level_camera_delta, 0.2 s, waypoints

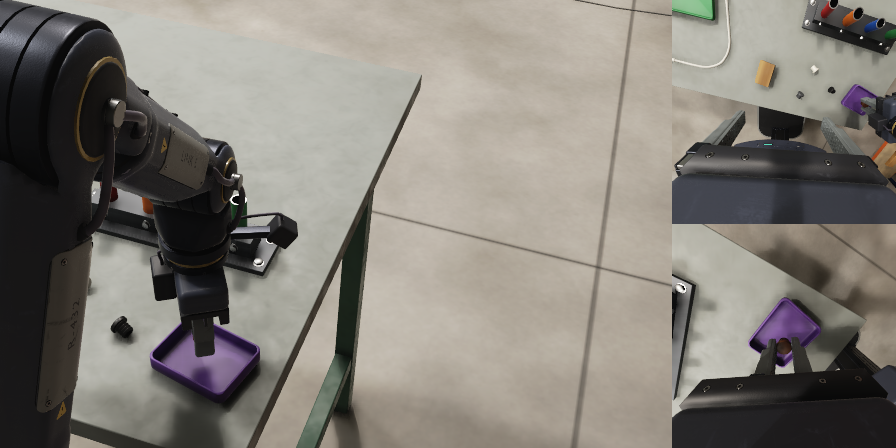R -106 726 627, 0 100 0, 25 0 -97, 20. L -365 523 688, 0 100 0, 99 0 -14, 110. Camera 776, 3 67 75, 100 -5 0

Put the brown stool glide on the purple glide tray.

R500512500500500500480 L500500500500500500500
